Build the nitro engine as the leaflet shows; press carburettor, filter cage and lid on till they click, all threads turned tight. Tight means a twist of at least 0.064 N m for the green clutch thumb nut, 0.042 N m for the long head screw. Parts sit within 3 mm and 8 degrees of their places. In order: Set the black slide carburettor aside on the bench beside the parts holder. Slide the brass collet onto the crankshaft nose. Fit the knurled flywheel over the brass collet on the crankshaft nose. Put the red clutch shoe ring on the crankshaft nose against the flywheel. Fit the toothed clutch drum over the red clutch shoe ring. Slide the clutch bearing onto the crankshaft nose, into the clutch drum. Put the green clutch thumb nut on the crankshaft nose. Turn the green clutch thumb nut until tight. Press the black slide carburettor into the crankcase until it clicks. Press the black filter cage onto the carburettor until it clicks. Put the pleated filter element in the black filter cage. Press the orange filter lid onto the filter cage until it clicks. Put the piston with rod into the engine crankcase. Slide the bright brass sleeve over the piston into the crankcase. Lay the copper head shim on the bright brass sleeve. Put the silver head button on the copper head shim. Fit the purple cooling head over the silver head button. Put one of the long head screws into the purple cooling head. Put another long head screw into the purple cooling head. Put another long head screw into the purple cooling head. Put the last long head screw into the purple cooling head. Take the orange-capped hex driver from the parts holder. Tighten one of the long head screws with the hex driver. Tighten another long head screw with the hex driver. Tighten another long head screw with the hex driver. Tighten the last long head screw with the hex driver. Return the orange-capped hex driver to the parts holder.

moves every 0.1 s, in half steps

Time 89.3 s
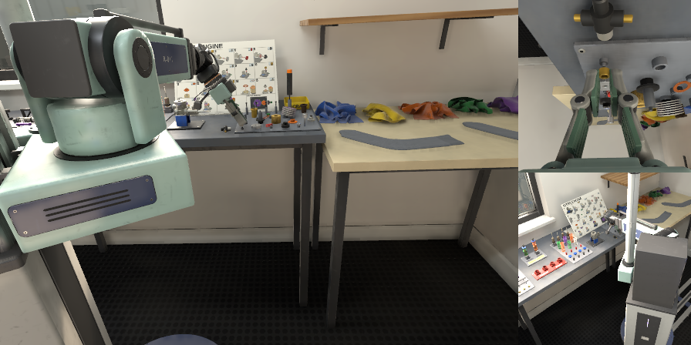C527 R483568495552586499503499600010e451517471

R485474515501500536500
R478482524501500554500
R473490530502500568500
R467496535503500578500
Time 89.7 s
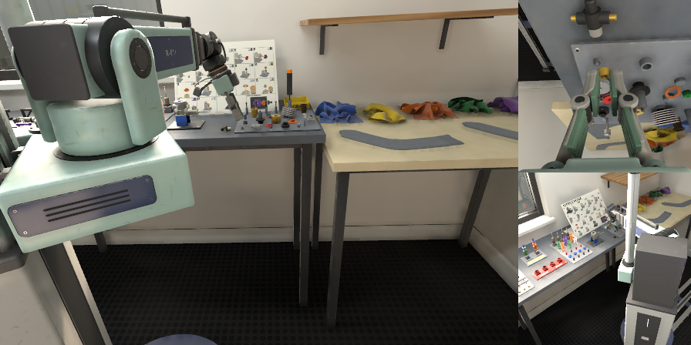C527 R481564498530595499503500600010e458510474

R465498537503500584500
R463498537503500586500
R463498537501500586500
R463498539501500586500
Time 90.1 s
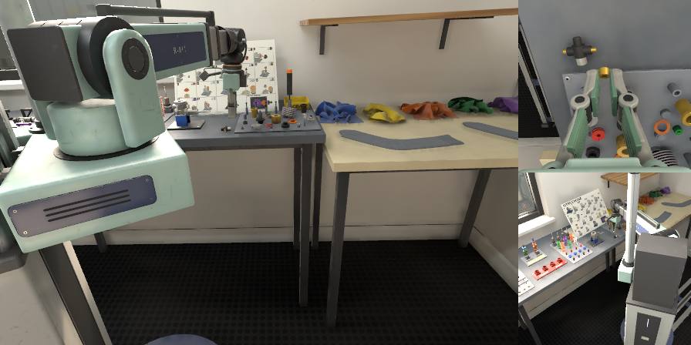C527 R476564503492600501503500600010e474508480

R463496539501500586500
R463496537503500586500
R465494537503500586500
R465496535503500582500
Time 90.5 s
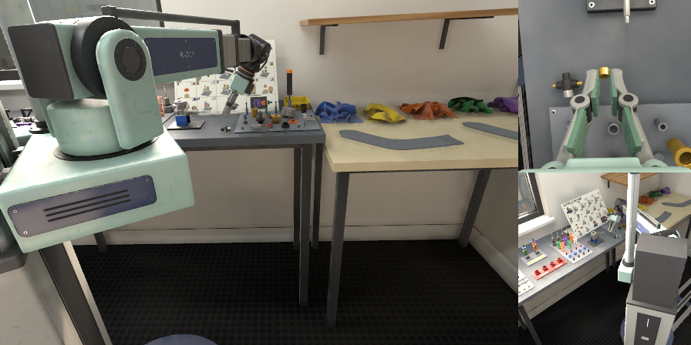C527 R469564509444583501503500600010e490515486

R467496533503500576500
R466500527503500562500
R470504521502500546500
R473508512500500528500
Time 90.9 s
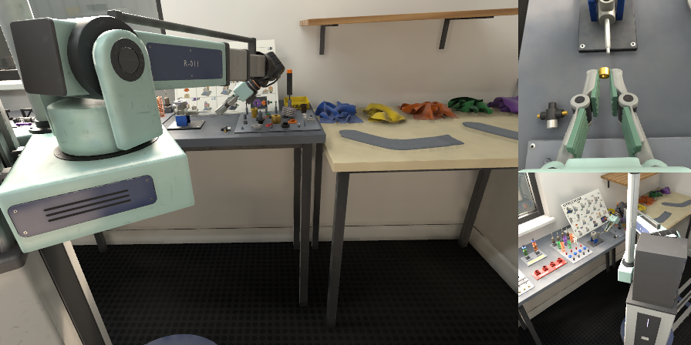C527 R464564514419558502503500600010e499527491

R480508506
R488506503
hold
hold
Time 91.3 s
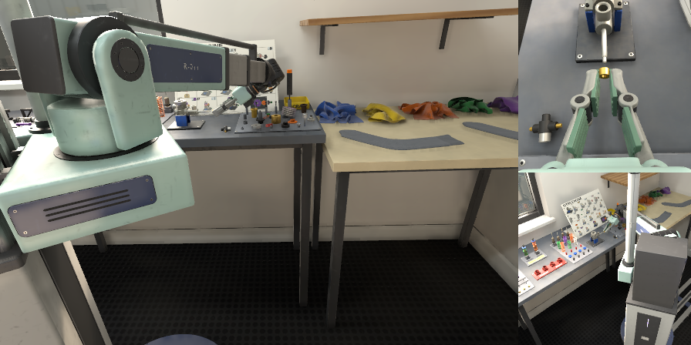C527 R462565515415553502503500600010e499530492

hold
hold
R496500500
R492500499
R488500499
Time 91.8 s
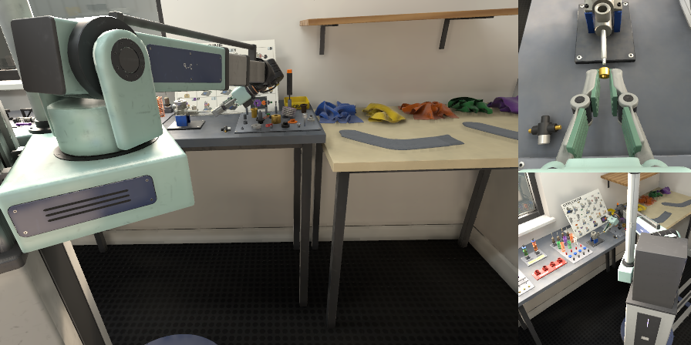C527 R461565515415553502503500600010e498530492

R486500499
R484500501
R484500501
R484500501
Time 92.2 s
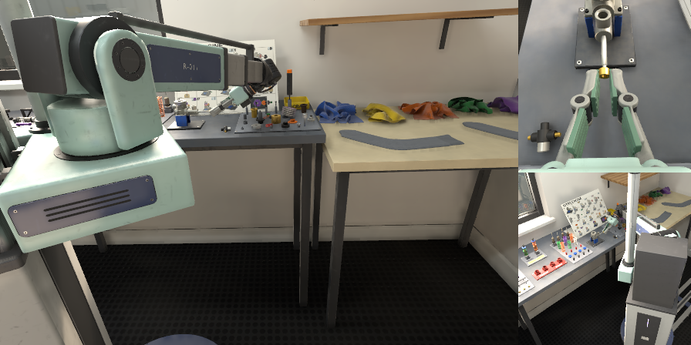C527 R459565515415553502503500600010e496530492

R482502500
R484502499
R482502500
R498500500
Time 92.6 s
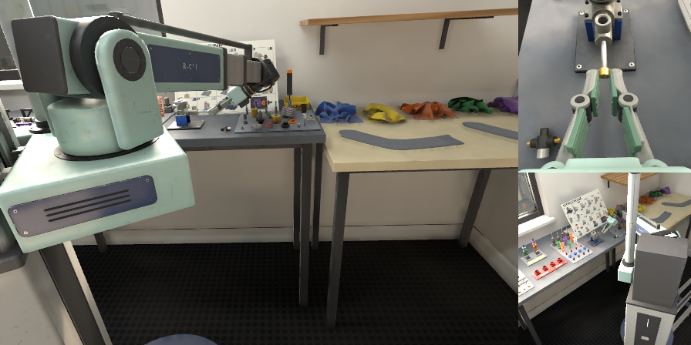C527 R457564515415553503503500600010e495530491

R502502500
hold
hold
hold
hold
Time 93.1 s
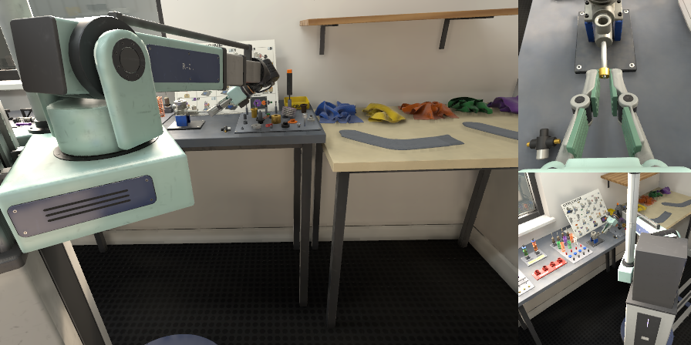C527 R457564515415553502503500600010e495530492

hold
R500502500
R498500500
R494500501
R488500501
R484500501
R484500501
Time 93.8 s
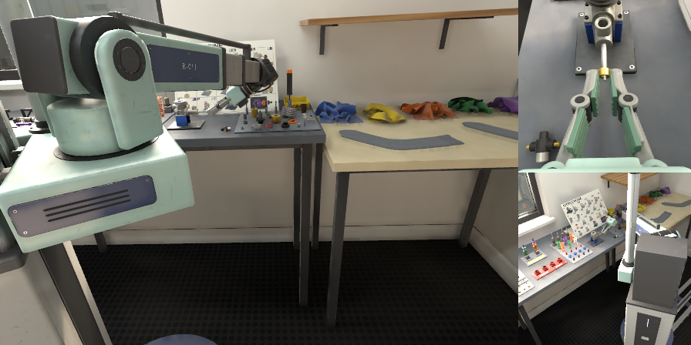C527 R456564515415553502503500600010e494530492

R484500501
R484500501
R484500501
R484500501
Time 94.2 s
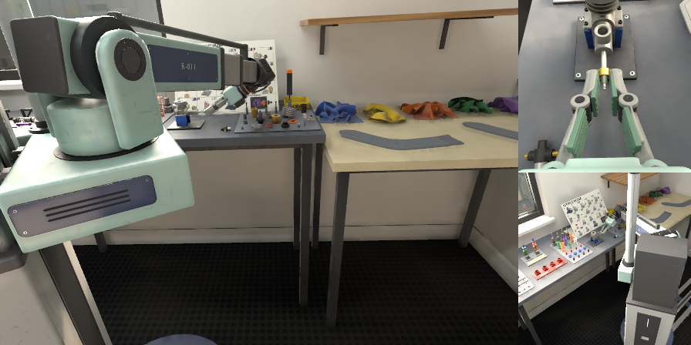C527 R454564515415553502503500600010e492530492

R484500501
R484500501
R484500501
R482500502
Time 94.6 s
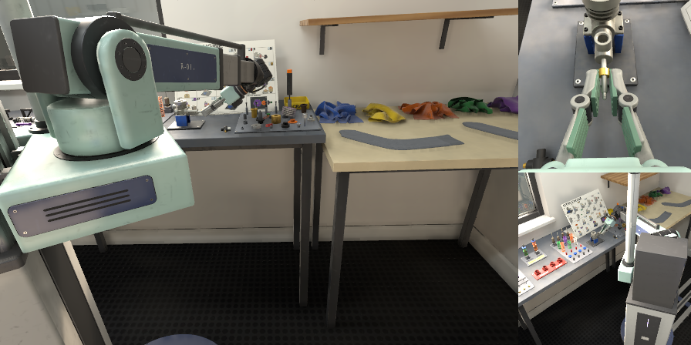C527 R451564515415553502503500600010e490530491

R482500502
R482500500
R486500501
R492500501
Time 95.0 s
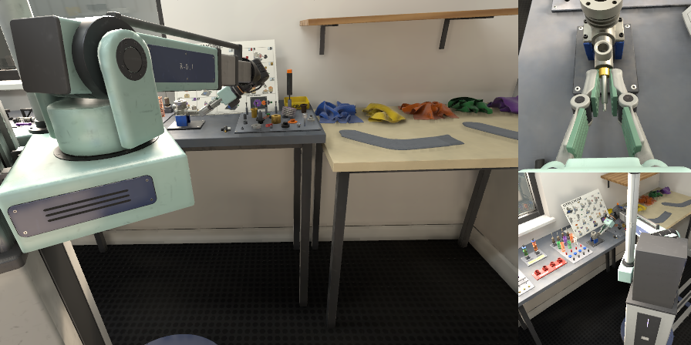C527 R449564515415553502503500600010e487530491

hold
hold
R500500500
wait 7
R500500500500500500511
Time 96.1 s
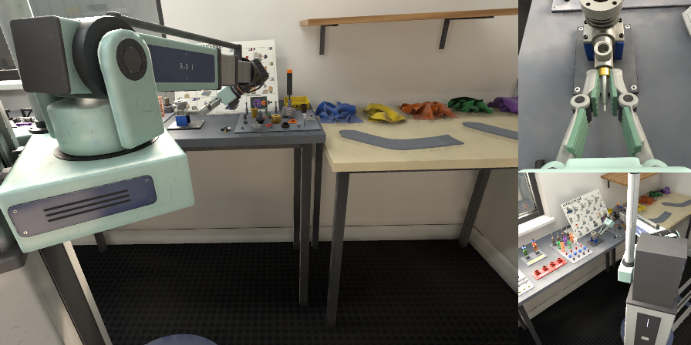C527 R449564515415553502503500600010e487530491

hold
hold
hold
hold
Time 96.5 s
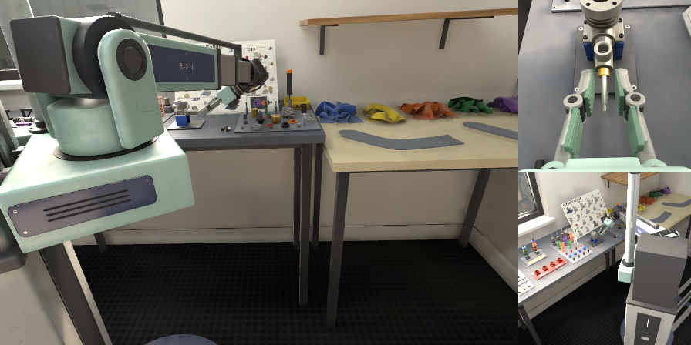C527 R449564515415553502503500600021e487530491

R504496500
R510492499
R520480498501502494500
R532466497501502486500
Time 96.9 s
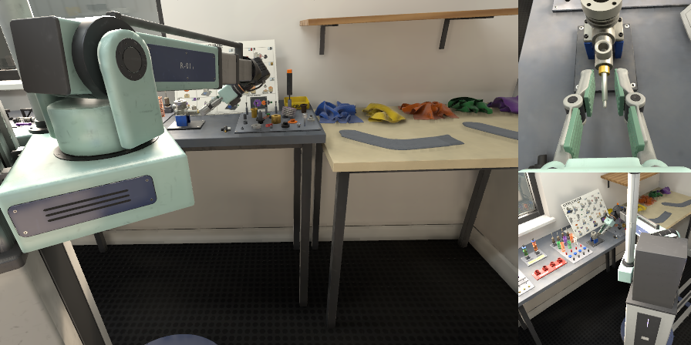C527 R451563515416554503503500600021e488529491

R540452495499502470500
R543442492498500450525
R549450484498500432500
R558466475499500420500
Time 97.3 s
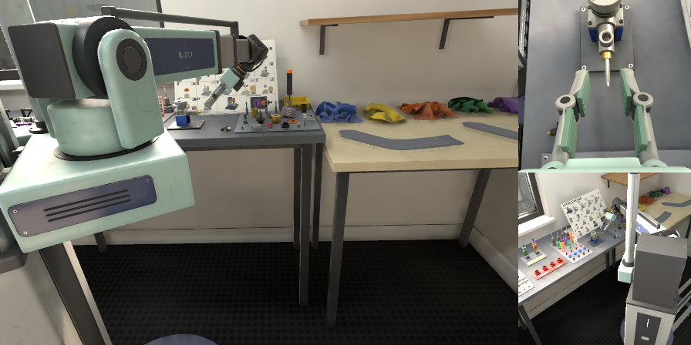C527 R457555514433574502503500600043e487514490

R573488466499500414500
R589506458498500410500
R596518454498500408500
R600524451498500408500
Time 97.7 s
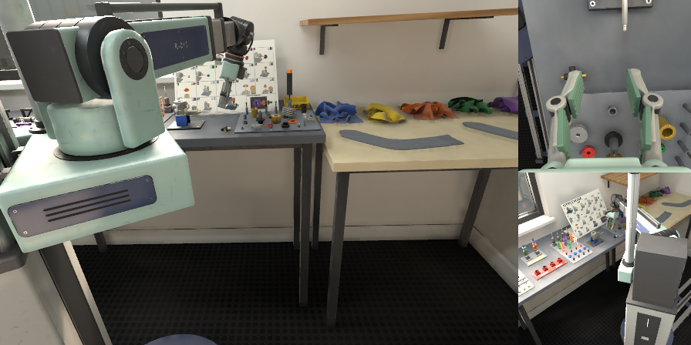C527 R470556507474596502503499600046e478502484

R602526451496500408500
R602526451496500408500
R600526451496500408500
R594524454498500412500
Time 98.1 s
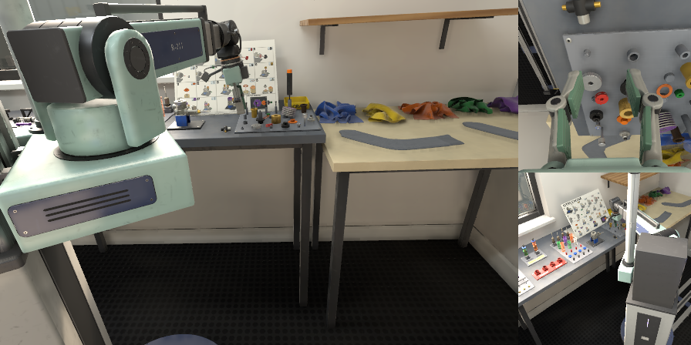C527 R486560500521598500504500600046e468504477

R581528459499500424500
R564534468499498440500
R542536478498498458500
R523534488
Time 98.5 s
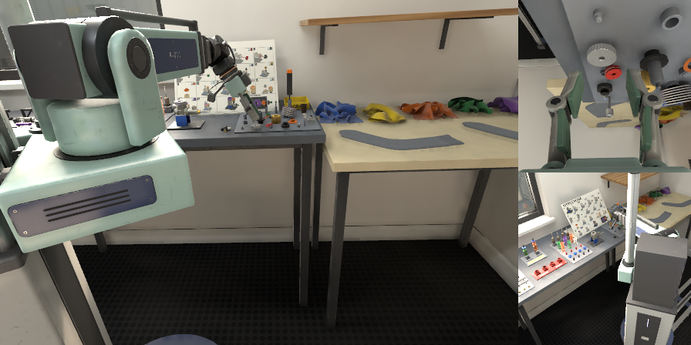C527 R495565495550586499503499600046e461513471

R510524495
hold
hold
R500504500
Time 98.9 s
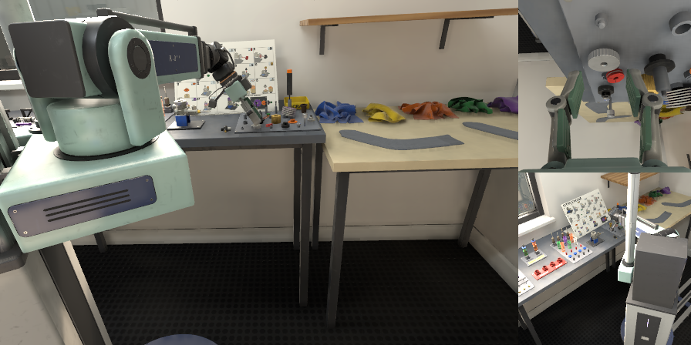C527 R496567495553585499503499600046e460517471

R500502500
hold
hold
hold
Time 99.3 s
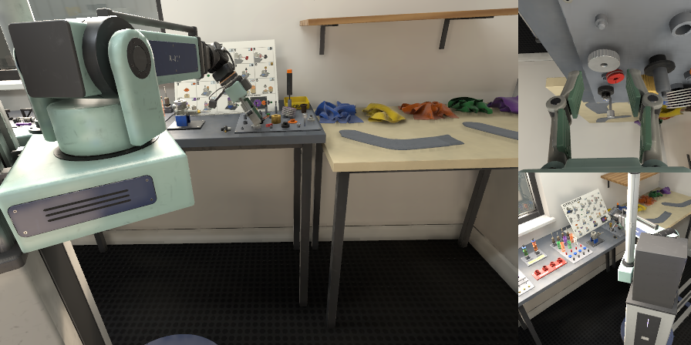C527 R496567495553585499503499600046e460517471

hold
R500508500
R500514500
R500520500
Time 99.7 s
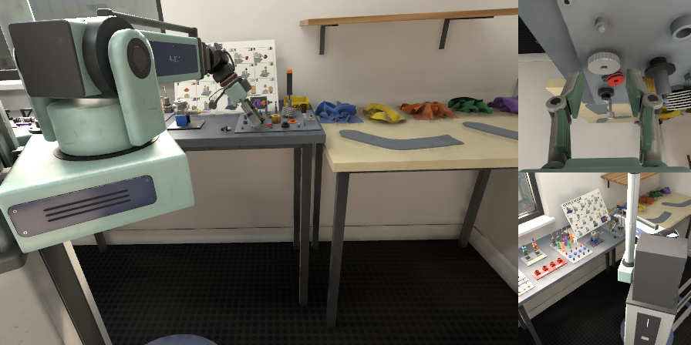C527 R496568495553585499503499600046e460517471

R500520500
R500516500
R500508500500502500460
R500504500500502500460
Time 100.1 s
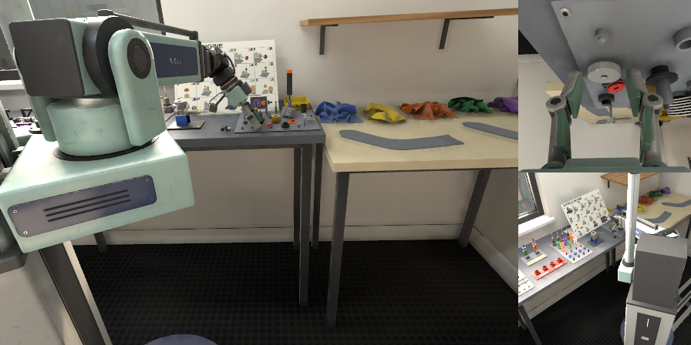C527 R496571495553585499503499600046e460519471

R500500500500500500460
R500500500500500500460
R500500500500500500468
hold
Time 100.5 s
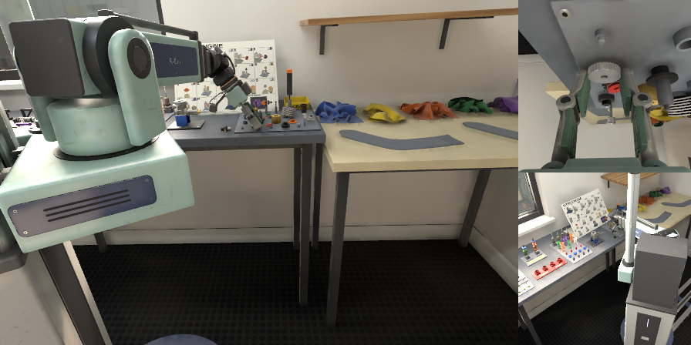C527 R496571495553585499503499600032e460520471

hold
R500494500
R500488500
R498478500500500504500
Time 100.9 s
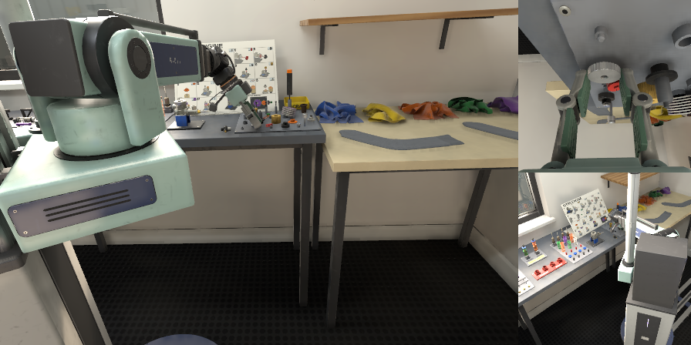C527 R496570495553585499503499600032e460519471

R494470503501500508500
R485468509500500522500
R473472516501500536500
R462482525501500554500
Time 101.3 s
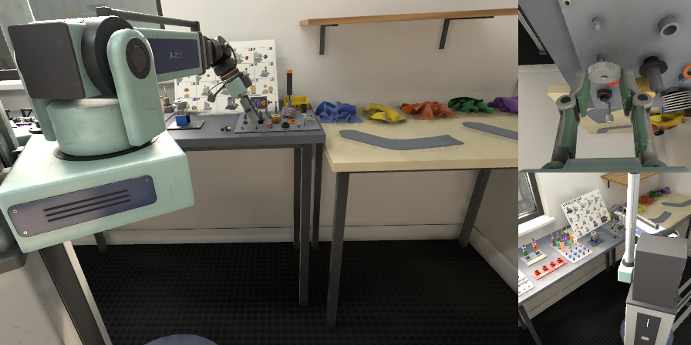C527 R494565496542591499504499600032e462513472

R453492532502500568500
R445496535503498578500
R441498537503500584500
R439496537503500586500
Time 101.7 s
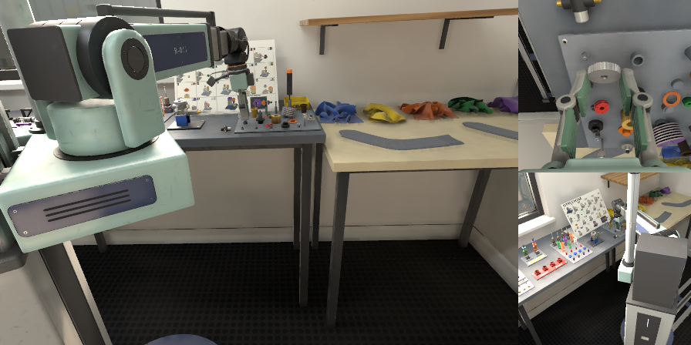C527 R485565501504600500504500600032e473508477

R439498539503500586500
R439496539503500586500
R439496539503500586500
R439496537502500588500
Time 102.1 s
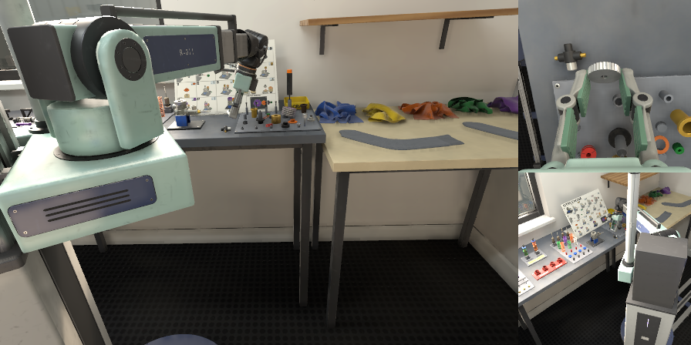C527 R476564507460592502504500600032e487510483

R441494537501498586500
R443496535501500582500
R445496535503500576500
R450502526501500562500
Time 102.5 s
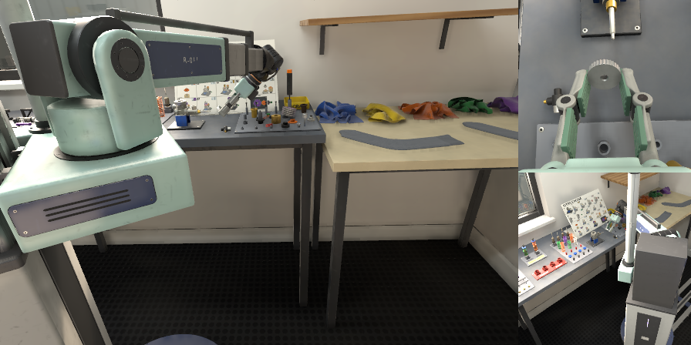C527 R468564512429570502503500600032e497521489

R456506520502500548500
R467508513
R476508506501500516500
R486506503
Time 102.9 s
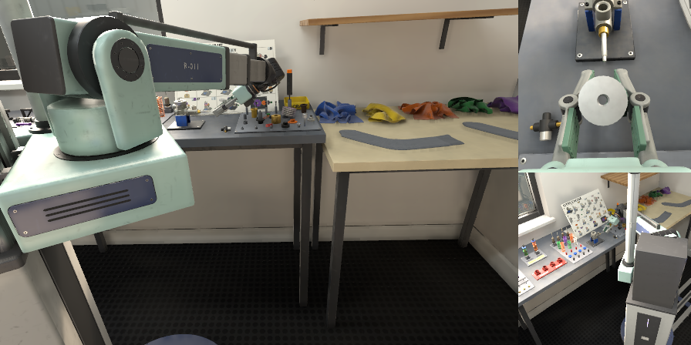C527 R462565515416553503503500600004e499530491

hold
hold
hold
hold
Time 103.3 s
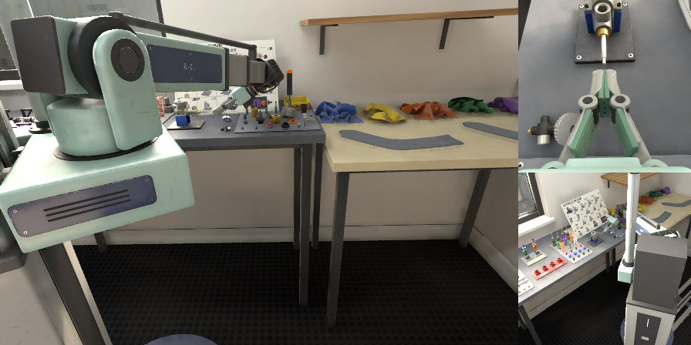C527 R461565515415553503503500600000e498531491

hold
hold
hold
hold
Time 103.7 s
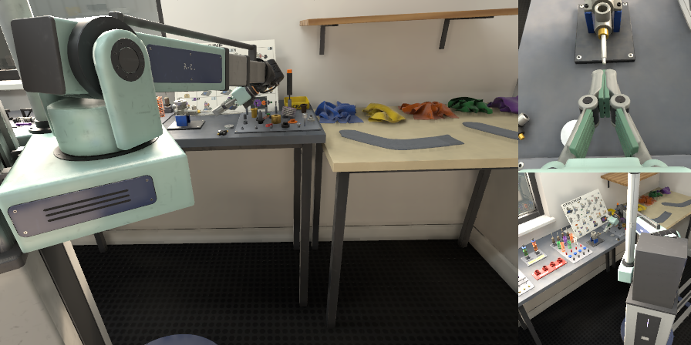C527 R461565515415553503503500600000e498531491

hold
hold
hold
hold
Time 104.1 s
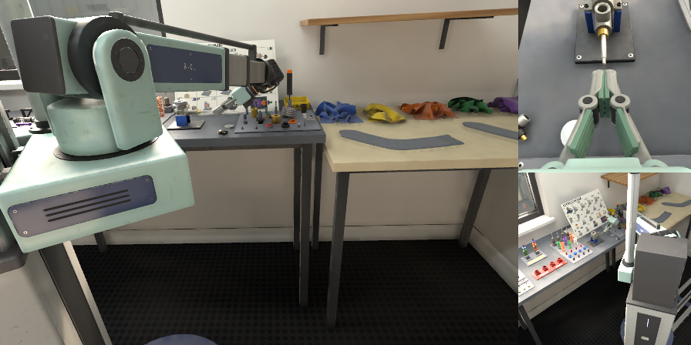C527 R461565515415553503503500600000e498531491

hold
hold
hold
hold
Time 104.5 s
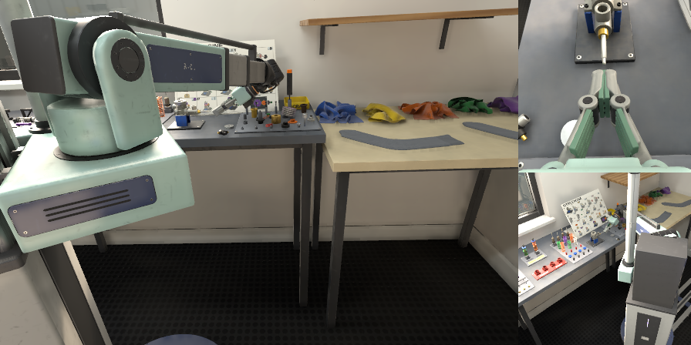C527 R461565515415553503503500600000e498531491

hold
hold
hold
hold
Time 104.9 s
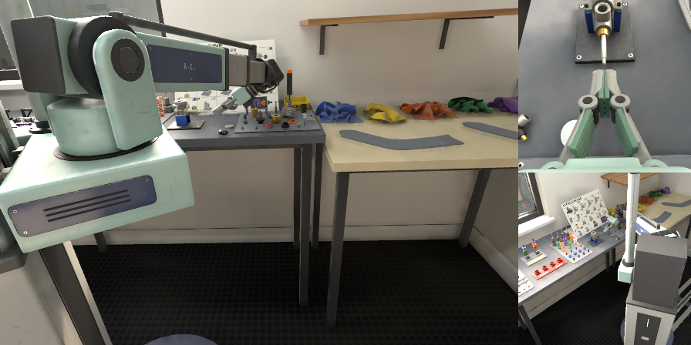C527 R461565515415553503503500600000e498531491

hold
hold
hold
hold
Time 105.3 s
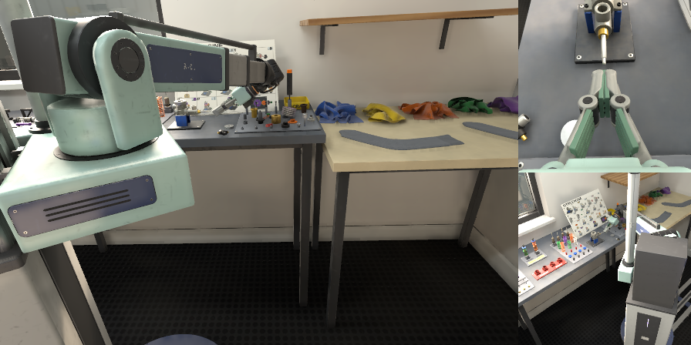C527 R461565515415553503503500600000e498531491

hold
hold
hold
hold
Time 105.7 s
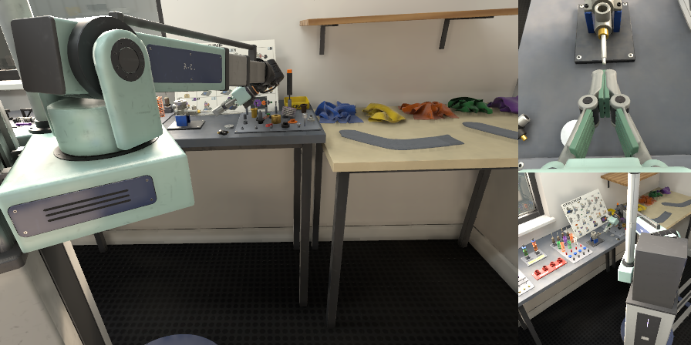C527 R461565515415553503503500600000e498531491

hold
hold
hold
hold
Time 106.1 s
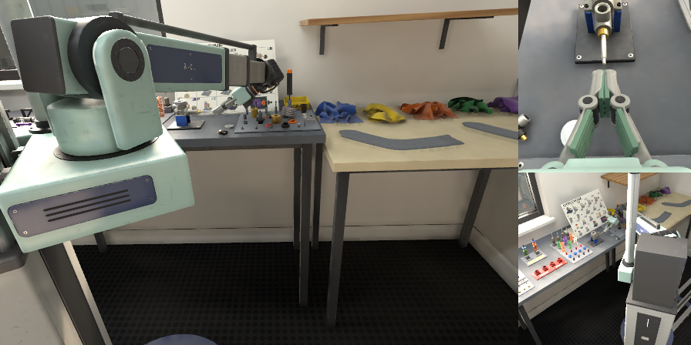C527 R461565515415553503503500600000e498531491

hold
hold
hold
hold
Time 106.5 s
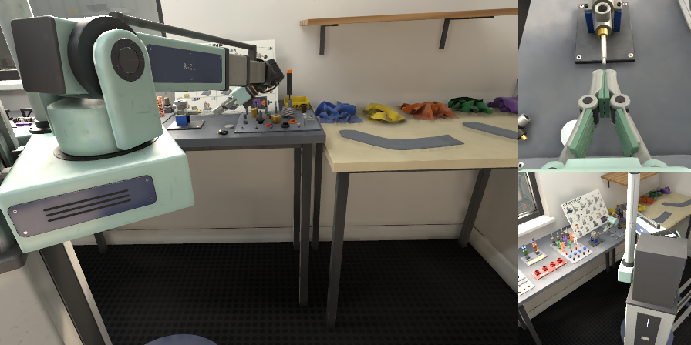C527 R461565515415553503503500600000e498531491

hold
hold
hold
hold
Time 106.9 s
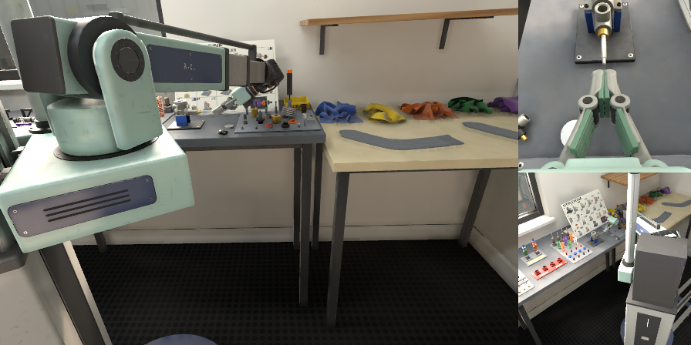C527 R461565515415553503503500600000e498531491

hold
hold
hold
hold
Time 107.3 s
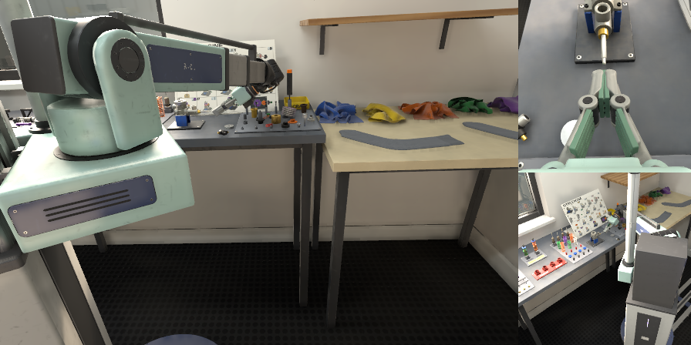C527 R461565515415553503503500600000e498531491

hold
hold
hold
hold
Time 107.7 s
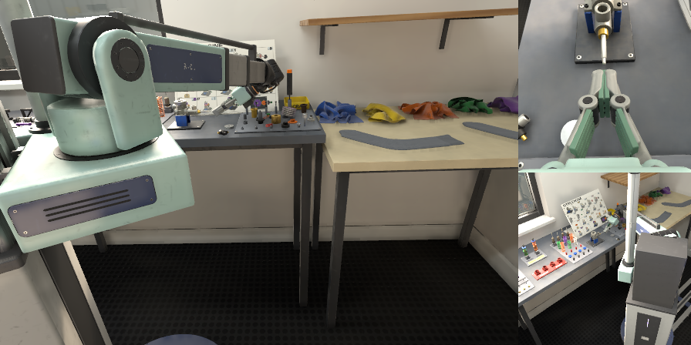C527 R461565515415553503503500600000e498531491

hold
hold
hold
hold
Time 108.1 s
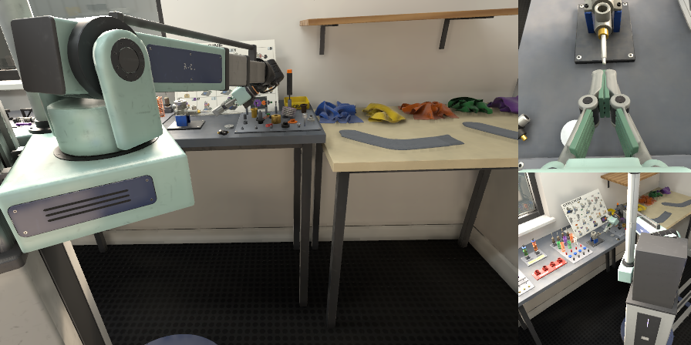C527 R461565515415553503503500600000e498531491

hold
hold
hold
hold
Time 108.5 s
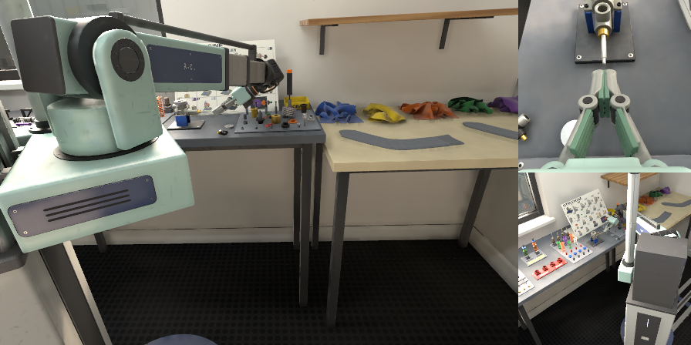C527 R461565515415553503503500600000e498531491

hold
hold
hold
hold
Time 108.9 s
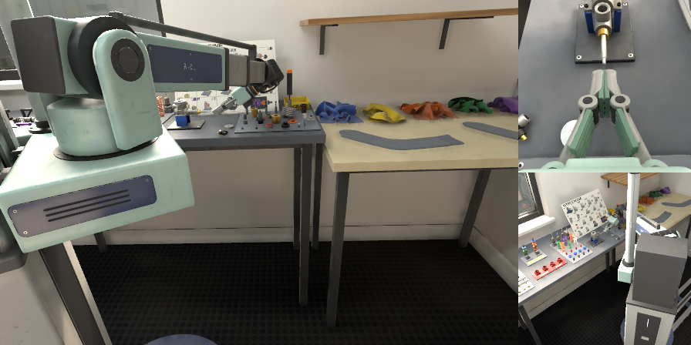C527 R461565515415553503503500600000e498531491

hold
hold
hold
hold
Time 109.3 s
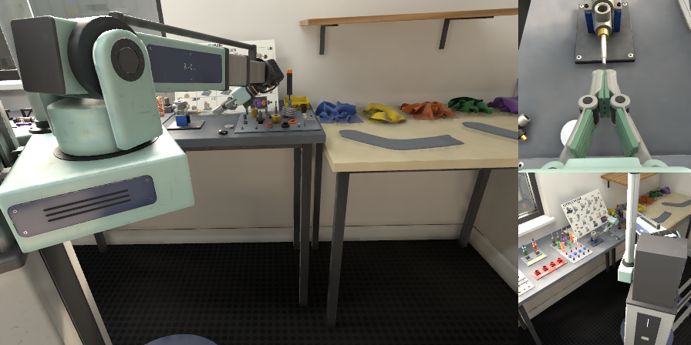C527 R461565515415553503503500600000e498531491

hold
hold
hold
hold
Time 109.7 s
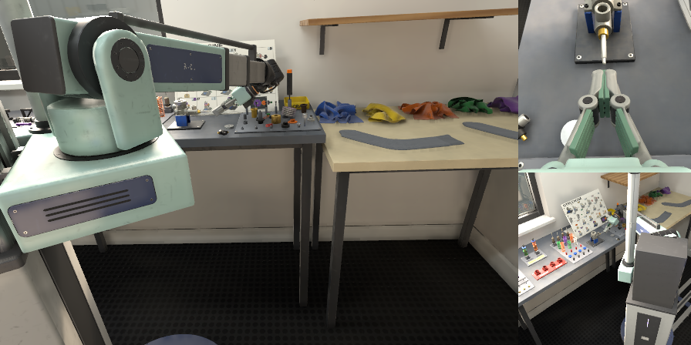C527 R461565515415553503503500600000e498531491

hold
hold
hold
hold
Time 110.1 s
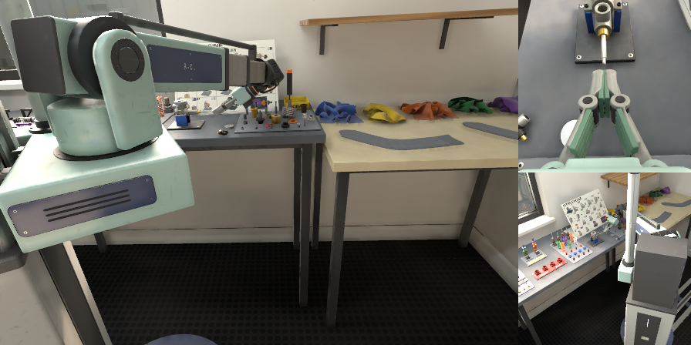C527 R461565515415553503503500600000e498531491

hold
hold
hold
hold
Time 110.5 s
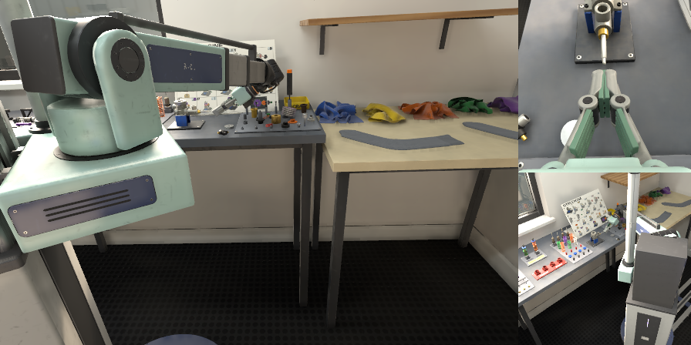C527 R461565515415553503503500600000e498531491

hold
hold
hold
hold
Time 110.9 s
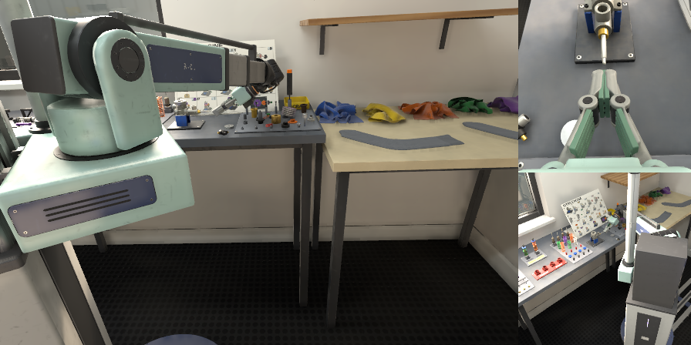C527 R461565515415553503503500600000e498531491

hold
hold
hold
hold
